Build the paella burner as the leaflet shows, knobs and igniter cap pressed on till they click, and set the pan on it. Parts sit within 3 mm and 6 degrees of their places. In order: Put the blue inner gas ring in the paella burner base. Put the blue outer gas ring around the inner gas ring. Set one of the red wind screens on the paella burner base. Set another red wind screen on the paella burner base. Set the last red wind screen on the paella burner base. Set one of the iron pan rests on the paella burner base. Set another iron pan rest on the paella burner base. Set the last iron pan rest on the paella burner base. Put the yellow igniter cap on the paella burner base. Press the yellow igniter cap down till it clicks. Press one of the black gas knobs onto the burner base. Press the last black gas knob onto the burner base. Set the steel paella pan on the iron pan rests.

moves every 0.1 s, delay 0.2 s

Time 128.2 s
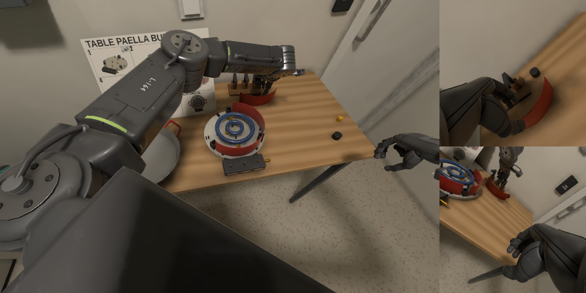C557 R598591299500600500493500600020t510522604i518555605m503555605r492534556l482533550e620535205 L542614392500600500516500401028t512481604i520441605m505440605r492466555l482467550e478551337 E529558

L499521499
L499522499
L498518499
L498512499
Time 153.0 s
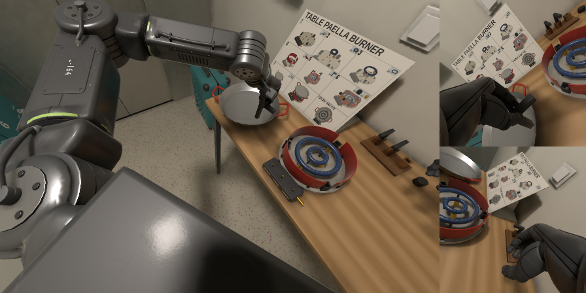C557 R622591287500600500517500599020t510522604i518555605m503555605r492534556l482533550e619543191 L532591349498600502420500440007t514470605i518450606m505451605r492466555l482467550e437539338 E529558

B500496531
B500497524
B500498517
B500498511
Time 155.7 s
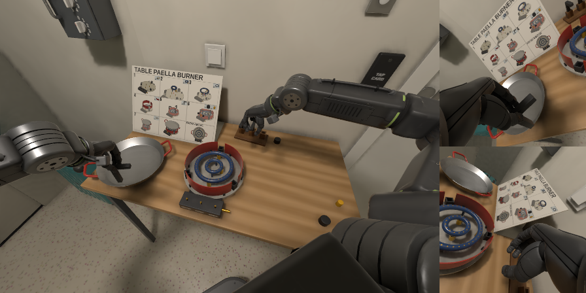C545 R526595364499600500429500571020t510522604i518555605m503555605r492534556l482533550e604547304 L424595326498600500503500400007t514470605i518450606m505451605r492466555l482467550e378542244 E474546

L523487507500498499500
L534487511501497499500
L547491516501496498500
L557494520501495498500e532493546
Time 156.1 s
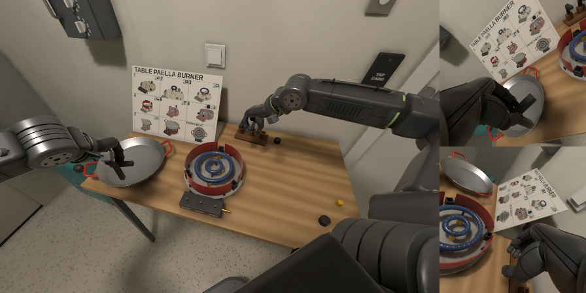C545 R526595364499600500429500571020t510522604i518555605m503555605r492534556l482533550e604547304 L429592328498600499504500400007t514470605i518450606m505451605r492466555l482467550e381541250 E474546

L563499522501495498500e539495550
L566502523502495498500e545496550
L566508523502495498500e550493547
L562513521502495498500e552496543
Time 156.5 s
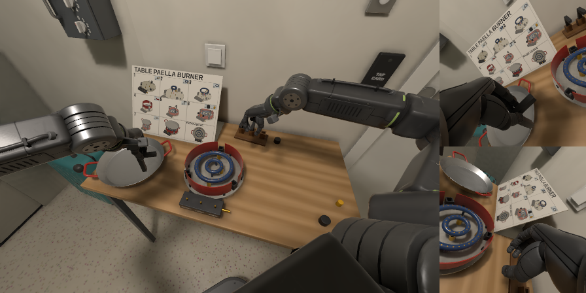C545 R526595364499600500429500571020t510522604i518555605m503555605r492534556l482533550e604547304 L447590335500600500510500400007t514470605i518450606m505451605r492466555l482467550e393539265 E474546

L550520517502495498500e543503533
L536526512
L520529506
L509526502
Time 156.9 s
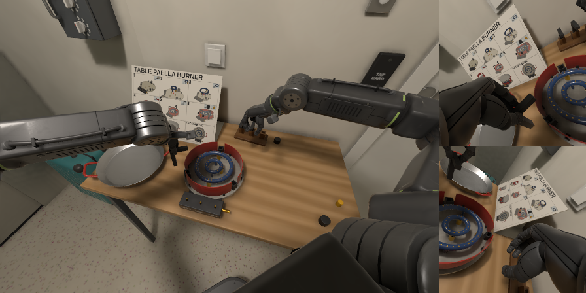C545 R526595364499600500429500571020t510522604i518555605m503555605r492534556l482533550e603547303 L468597342502600501516501401007t514470605i518450606m505451605r492466555l482467550e408539277 E474546

L502518499
hold
hold
hold
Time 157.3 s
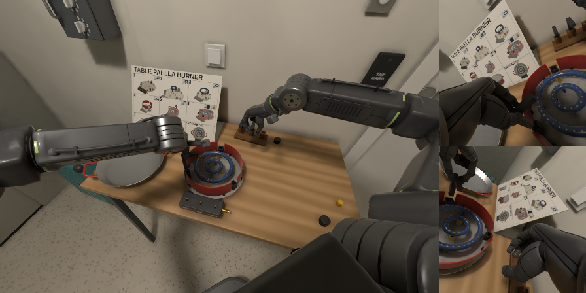C545 R526595363499600500429500571020t510522604i518555605m503555605r492534556l482533550e604547303 L471603343502600502516501401007t514470605i518450606m505451605r492466555l482467550e410543279 E474546

hold
L499501499
L499503499
L499505498
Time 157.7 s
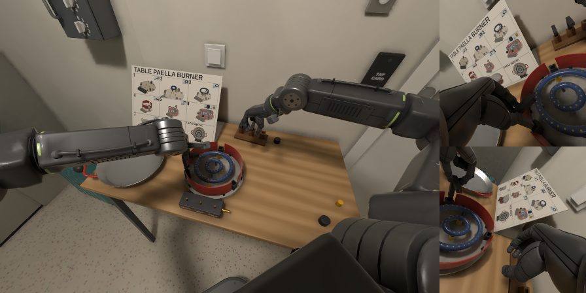C545 R526595364499600500429500571020t510522604i518555605m503555605r492534556l482533550e604547303 L471604343502600502516502401007t514470605i518450606m505451605r492466555l482467550e410544279 E474546

L499506498501499500500
L499506498
L500507499
L500507499500500500500
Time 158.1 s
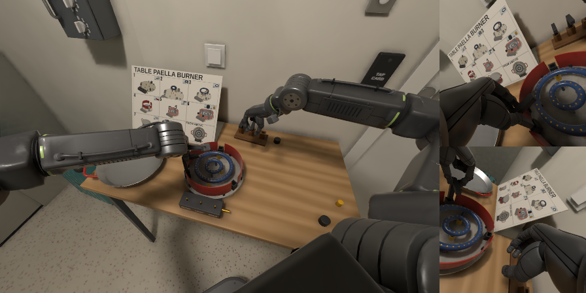C545 R526595364499600500429500571020t510522604i518555605m503555605r492534556l482533550e604547303 L471606343502600503517502402007t514470605i518450606m505451605r492466555l482467550e410545280 E474546

L500507499
L499508499
L499510498
L499511498
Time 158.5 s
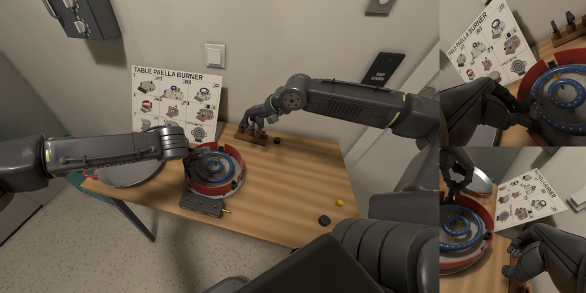C545 R526595364499600500429500571020t510522604i518555605m503555605r492534556l482533550e604547303 L471609343502600502517502401007t514470605i518450606m505451605r492466555l482467550e410547280 E474546

L500512499e503505502
L500511499
L500509499
L499506498
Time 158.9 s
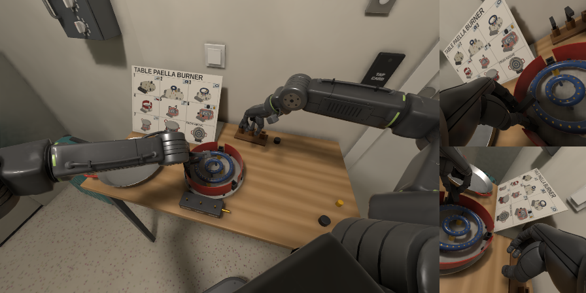C545 R526595364499600500429500571020t510522604i518555605m503555605r492534556l482533550e604547303 L471613343502600502517502401007t514470605i518450606m505451605r492466555l482467550e411549280 E474546

hold
hold
L499501499
Lt496498500m497501500
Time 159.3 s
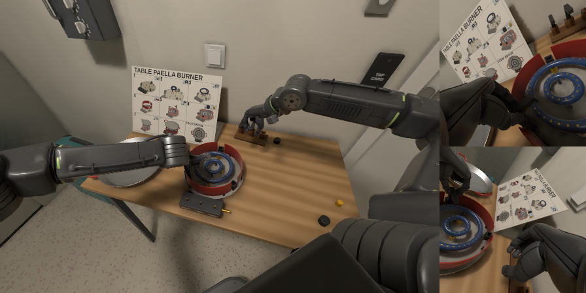C545 R526595364499600500429500571020t510522604i518555605m503555605r492534556l482533550e603547304 L471615343502600503517502401007t514470605i518450606m505451605r492466555l482467550e411550280 E474546

Lm497502500
Lt496513499i500491500m500491499
Lt498513497i500492500m504492499
Lt500510496i499492500m504492499
Lt499507499i500494500m502493500
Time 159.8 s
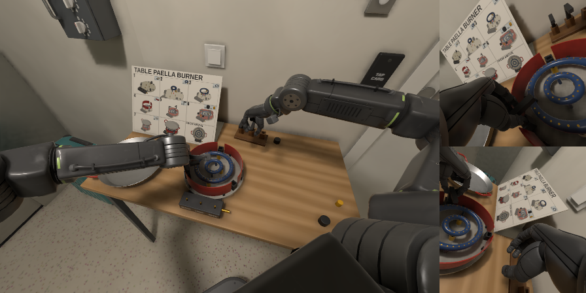C545 R526595364499600500429500571020t510522604i518555605m503555605r492534556l482533550e604547304 L471615343502600502517502401021t511479604i518445606m504446605r492466555l482467550e411550280 E474546

Lt499500501i500497500m499496501
Lt499498502m498498501
hold
hold
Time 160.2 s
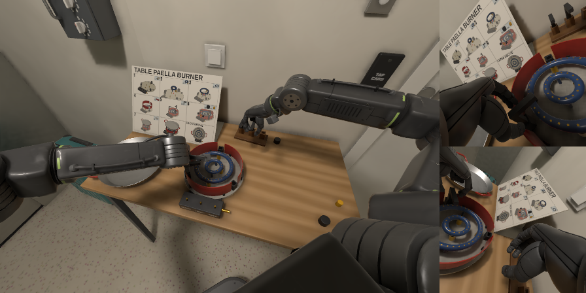C545 R526595364499600500429500571020t510522604i518555605m503555605r492534556l482533550e604547304 L471615343502600502517502401031t510483604i518440606m505440605r492466555l482467550e411550280 E474546

Lm499500500
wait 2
R499494509500497500500t502496500i502506500m502506500 L500491499
R498491520500494500500 L499481498
R497494537501490500500 L496472497
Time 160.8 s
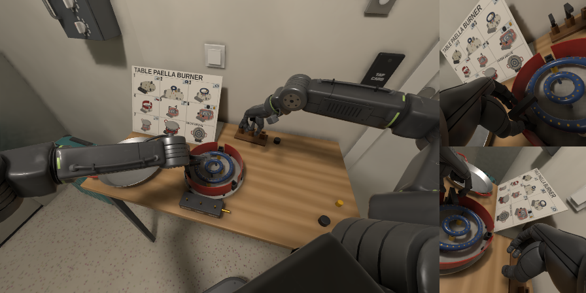C545 R526595364499600500429500570022t511522604i518556605m503556605r492534556l482533550e603546304 L471614343502600503517502401029t510481604i518440606m503440605r492466555l482467550e411549280 E474546

R497501550501487499500 L490469494500501500500
R496511562501484499500 L477469486499503500500e475479482
R496518568502482499500 L462471477499505500500e463477471
R495525566502483500500 L448475469499507500500
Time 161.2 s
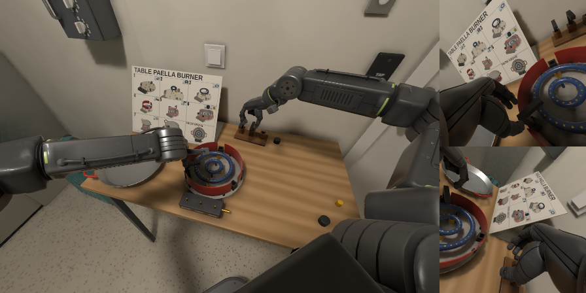C545 R525594377500600499421500561030t512518604i520561605m505561605r492534556l482533550e595543313 L469606342502600503516502401029t510481604i518440606m503440605r492466555l482467550e407544278 E474546

R495527559503484500500 L439479464499508501500
R496529546503488500500 L434483461499509501500
R497528532503491500500 L433486460499509501500e451495435
R499520517 L433487459499509501500e457495430
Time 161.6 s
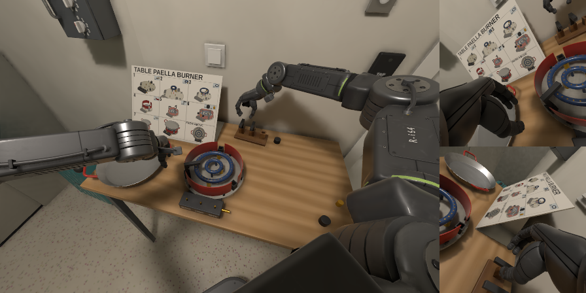C545 R525602398501600500410501545030t512518604i520561605m505561605r492534556l482533550e577547326 L452598333502600502509502400029t510481604i518440606m503440605r492466555l482467550e390538262 E474546

L433488459499509501500e464498428
L433488459498509501500
R500500499 L433490460498509501500
L437495462499509500500
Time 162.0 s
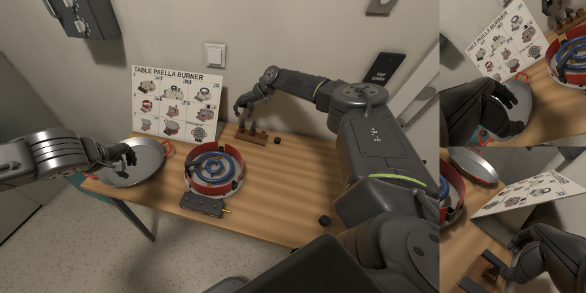C545 R524608405500600502408500539030t512518604i520561605m505561605r492534556l482533550e571551329 L429593320501600502498502400029t510481604i518440606m503440605r492466555l482467550e376538237 E474546

R500500499500500500500 L443500466499508500500
L454506472499506500500
L465511479499504501500
L479510487
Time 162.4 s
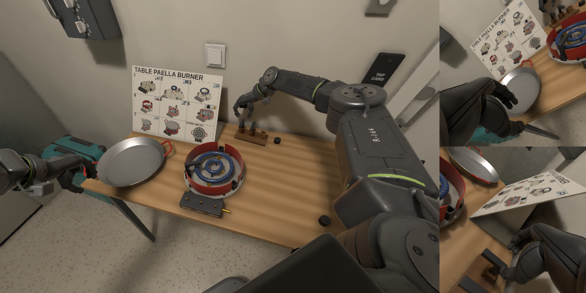C545 R524608405500600502408500539030t512518604i520561605m505561605r492534556l482533550e571551329 L407592308501600501488501401029t510481604i518440606m503440605r492466555l482467550e371542217 E474546

hold
hold
L500500498500501500500
R500499499
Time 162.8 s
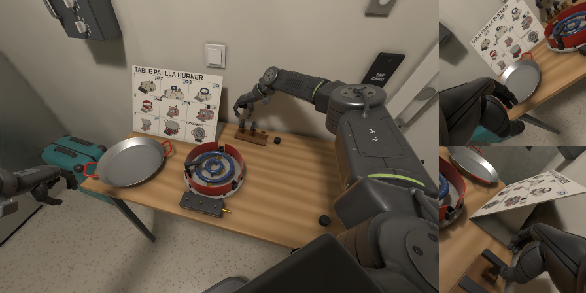C545 R524608405500600502408500539030t512518604i520561605m505561605r492534556l482533550e571551329 L402595305500600500486500401029t510481604i518440606m503440605r492466555l482467550e371544212 E474546

hold
hold
R500504499
R501509499
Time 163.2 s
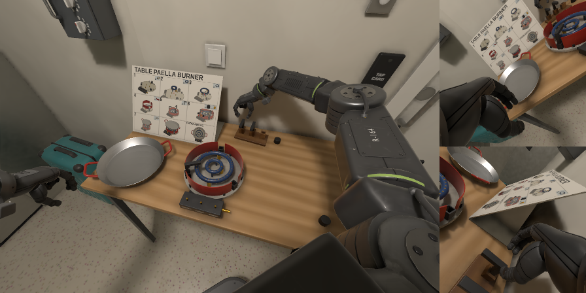C545 R524608405500600502408500539030t512518604i520561605m505561605r492534556l482533550e571551329 L402595304500600500485500401029t510481604i518440606m503440605r492466555l482467550e371544211 E474546

R501514499
R501515499
R500514499501500501500
R500512498
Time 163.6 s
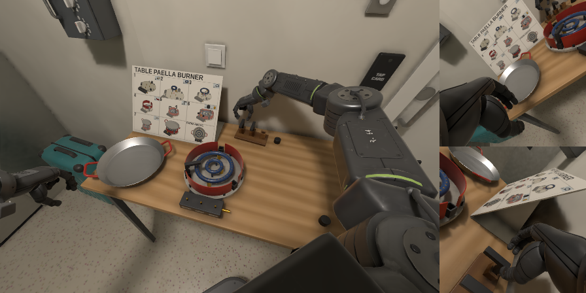C545 R525612406500600502408500539030t512518604i520561605m505561605r492534556l482533550e570554329 L402595304500600500485500401029t510481604i518440606m503440605r492466555l482467550e371544211 E474546

R500507498
hold
R500501499
hold
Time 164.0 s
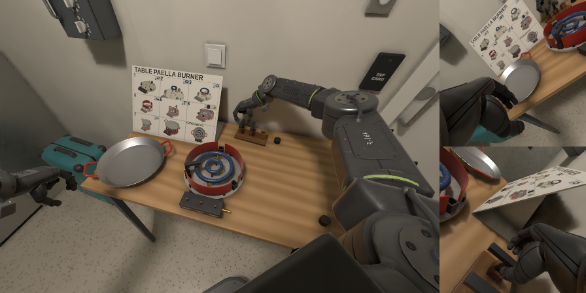C545 R524616405500600502408499539030t512518604i520561605m505561605r492534556l482533550e570555329 L402595304500600500485500401029t510481604i518440606m503440605r492466555l482467550e371544211 E474546

hold
hold
Rt502512500i498493501m498492501
hold
Ri499492501m499491501
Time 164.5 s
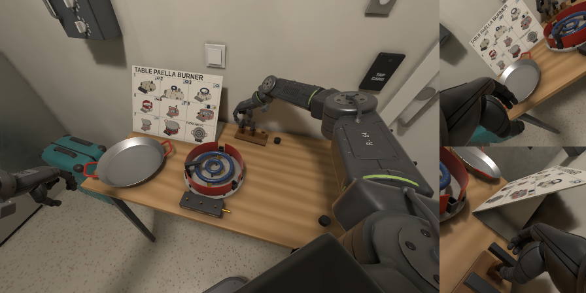C545 R524616406500600502408499539027t512520605i519560605m505560605r492534556l482533550e570556329 L402595304500600500485500401029t510481604i518440606m503440605r492466555l482467550e371544211 E474546

Ri499491499m500492499
Rt500505499
Rt500507499
Rt500510498i500496500m500496499
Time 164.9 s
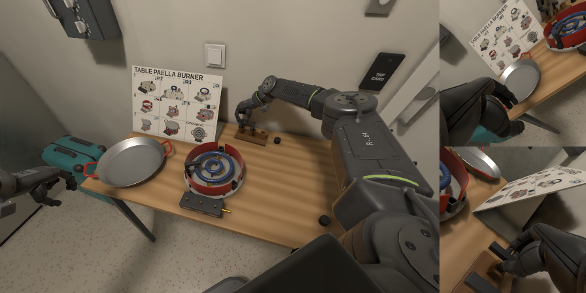C545 R524616406500600503408499539009t514528605i518550606m503550606r492534556l482533550e570556329 L402595304500600500485500401029t510481604i518440606m503440605r492466555l482467550e371544212 E474546

Rt500513497i500495499m500494498
Rt500514496i500493499m500493497
Rt500515495i500492498m500491496
Rt500516494i499490497m501490495
Rt500517493i499491497m501489495
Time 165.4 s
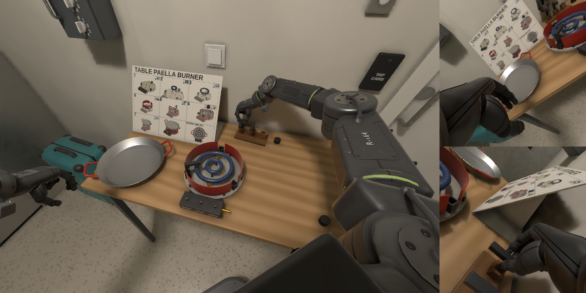C545 R524616406500600502408499539007t513529605i518549606m503549606r492534556l482533550e570556329 L402595305500600500485500401029t510481604i518440606m503440605r492466555l482467550e371544212 E474546

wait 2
R501492499
R501485499
R500479499e501488500
R500478498e500487500 Le500497501
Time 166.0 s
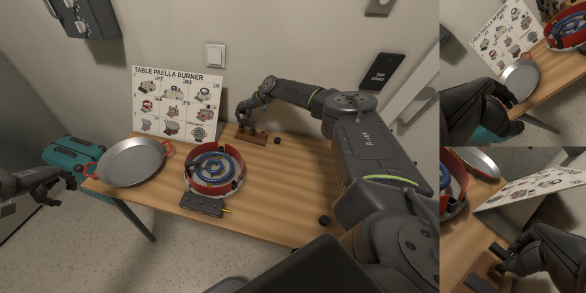C545 R524615406500600502408499539007t513529605i518548606m503548606r492534556l482533550e570555329 L402595304500600500485500401029t510481604i518440606m503440605r492466555l482467550e371544211 E474546

R500477498
R499476498
R496475493
R491473486499499500500
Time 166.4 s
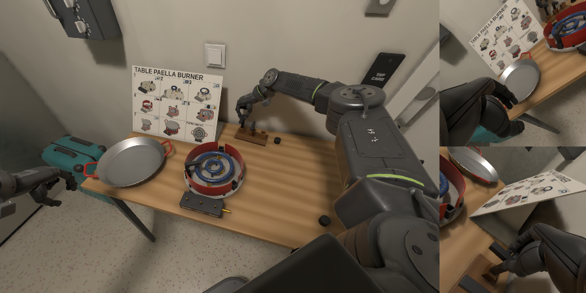C545 R524608405500600503408499539007t513529605i518549606m503548606r492534556l482533550e572551329 L402595304500600500485500401029t510481604i518440606m503440605r492466555l482467550e371544212 E474546

R482473473499498500500
R473474461499496500500
R466476451499495500500e518481489
R461480444499494500500e514480490
